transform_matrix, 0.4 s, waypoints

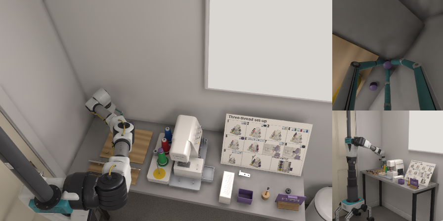R 739 12 775, 17 -3 -98, 97 -18 17, 24, tips 0 -18 199, 16 9 200, -16 9 199. Base. Camera -418 -512 2281, 63 11 -77, 6 -99 -9
matrix: 0.180 0.969 0.170 0.739 0.984 -0.177 -0.033 0.012 -0.002 0.173 -0.985 0.775; gripper: 0.024; thumb: 0.000 -0.018 0.199; index: 0.016 0.009 0.200; middle: -0.016 0.009 0.199
base: 0.000 0.000 0.000

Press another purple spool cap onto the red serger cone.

gripper: 0.008; thumb: 0.000 -0.005 0.194; index: -0.001 0.000 0.193; middle: 0.001 0.000 0.193
